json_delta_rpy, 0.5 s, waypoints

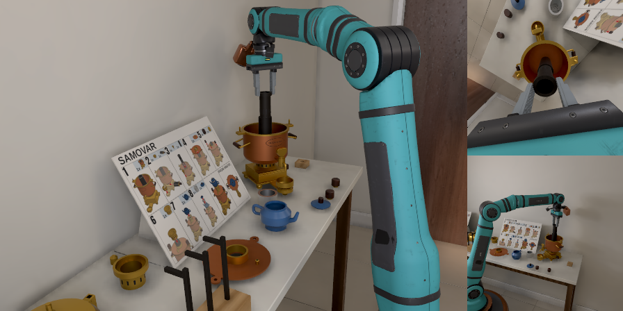R 677 -333 322, -1 0 -100, 47 88 0, 44. Camera -110 721 564, 63 -70 -33, -76 -65 -4

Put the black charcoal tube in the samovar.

{"arm": {"position": {"x": -0.1, "y": -0.4, "z": -64.1}, "grip": 0.36}}
